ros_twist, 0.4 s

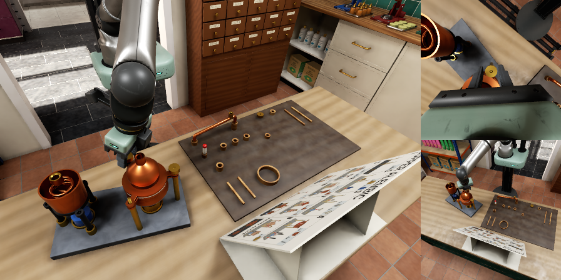R 626 -145 157, -23 -18 -96, -66 75 1, 34. Base. Camera 1053 -181 588, -61 39 -69, 51 86 4

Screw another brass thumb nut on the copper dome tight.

twist: {linear: {x: 0.000, y: 0.000, z: -0.001}, angular: {x: 0.51, y: -0.25, z: 1.78}}
gripper: {position: 0.034}
cmd_vel: {linear: {x: 0.000, y: 0.000}, angular: {z: 0.000}}
